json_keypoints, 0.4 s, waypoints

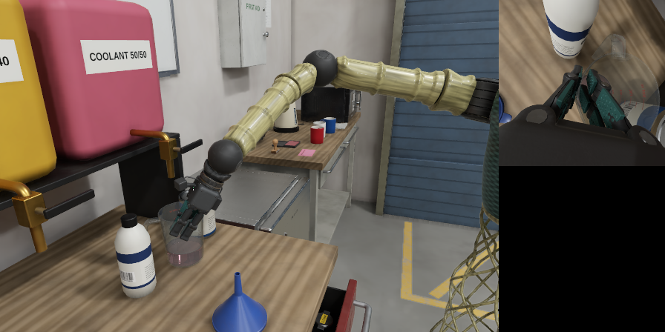R 1034 -199 1050, 54 -8 -83, -6 -100 6, 11. Camera 1057 621 1496, -24 -91 -33, -96 26 -3
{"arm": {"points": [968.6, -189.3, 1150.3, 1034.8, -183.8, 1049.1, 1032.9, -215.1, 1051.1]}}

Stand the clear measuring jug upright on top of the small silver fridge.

{"arm": {"points": [967.4, -187.6, 1179.0, 1033.6, -189.0, 1078.4, 1032.4, -208.9, 1079.9]}}
